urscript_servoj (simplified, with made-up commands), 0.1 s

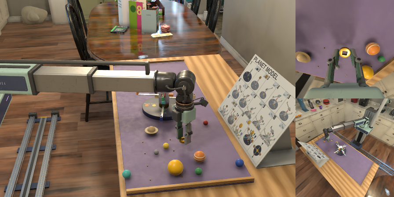R joints 19 92 201 205 0 -92 -47, 870 -280 61, 0 0 -100, 47 -88 0, 32. Torso joints 612. Camera 594 -1371 819, 12 88 -47, 99 -14 -2
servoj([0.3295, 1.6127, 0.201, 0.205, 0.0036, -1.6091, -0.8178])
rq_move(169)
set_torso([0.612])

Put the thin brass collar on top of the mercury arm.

servoj([0.2670, 1.6539, 0.193, 0.196, 0.0005, -1.6531, -0.6536])
rq_move(255)
